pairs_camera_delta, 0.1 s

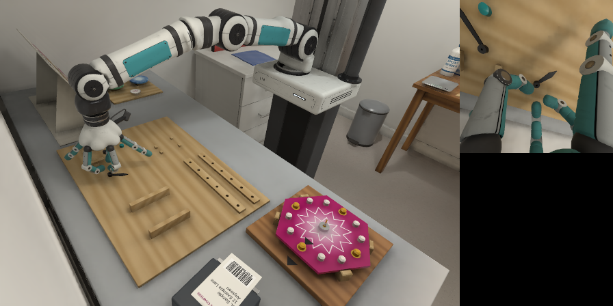R -346 38 788, -8 79 60, 17 61 -78, 24, tips 0 -20 133, 111 -36 131, 11 16 133, -12 17 132, -110 -36 132. Base. Camera 1378, 8 -79 -60

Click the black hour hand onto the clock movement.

position x=-1 y=+4 z=+3 thumb thumb_x=+0 thumb_y=+0 thumb_z=+0 index index_x=+2 index_y=-1 index_z=-1 middle middle_x=+0 middle_y=+0 middle_z=+0 ring ring_x=+0 ring_y=-1 ring_z=+0 little little_x=-4 little_y=-1 little_z=-4 | base forward=+0 left=+0 turn_left=+0.0
